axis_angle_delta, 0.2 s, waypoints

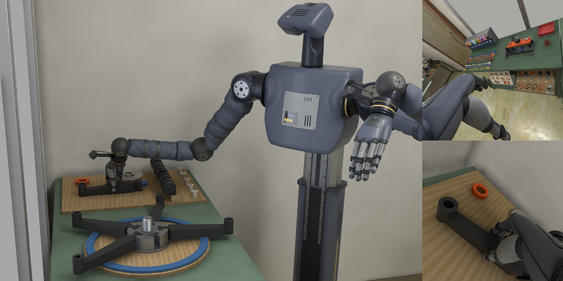R 251 -741 35, 0 0 -100, -53 -85 0, 28, tips 14 24 128, 22 68 129, 3 67 130, -16 66 125, -29 89 109. L 439 330 384, 0 0 -100, -100 0 0, 96, tips 15 12 123, 21 -106 124, 4 -106 125, -13 -107 122, -28 -104 102. Base. Camera 1683 735 796, -79 -55 -27, -57 82 2

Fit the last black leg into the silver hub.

right position: 0.0 0.2 0.3; rotation: 0.59 0.20 -0.78 0.2; gripper: 1.3; thumb: -0.5 4.6 -1.7; index: -0.1 -1.7 -0.4; middle: 0.1 -1.4 -0.4; ring: 0.4 -2.0 -0.8; little: 0.1 0.0 0.0
left position: 0.0 0.0 0.0; thumb: 0.0 0.0 0.0
